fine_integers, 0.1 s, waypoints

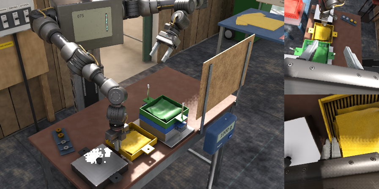R 639 -78 40, 0 -1 -100, -35 94 -1, 4. L 488 209 399, 20 -67 -71, -96 -28 0, 71. Base. Camera 1640 -444 1049, -75 37 -55, 44 90 1
63937,-7794,4039,5553,-30915,83,352,48769,20937,39889,20394,-15275,8376,7100,0,0,0

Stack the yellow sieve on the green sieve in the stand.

63837,-7789,7621,5563,-30986,-37,0,48693,20895,39928,20402,-15317,8389,7100,41,0,-2
